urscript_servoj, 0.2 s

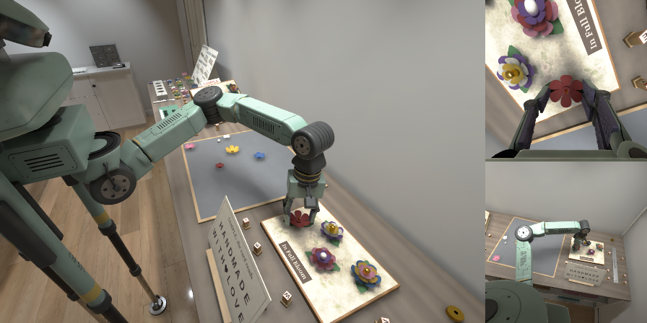R joints -23 107 87 97 73 91 43, 687 -233 910, 0 0 -100, -89 45 0, 55. Torso joints 617. Base. Camera 397 -567 1406, 29 76 -58, 92 -38 -4
servoj([-0.4073, 1.8637, 1.5213, 1.6880, 1.2706, 1.5837, 0.7499])
rq_move(138)
set_torso([0.617])
set_base([0.000, 0.000, 0.0000])

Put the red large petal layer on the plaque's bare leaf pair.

servoj([-0.4081, 1.8556, 1.5310, 1.6948, 1.2798, 1.5729, 0.7469])
set_base([0.000, 0.000, 0.0001])
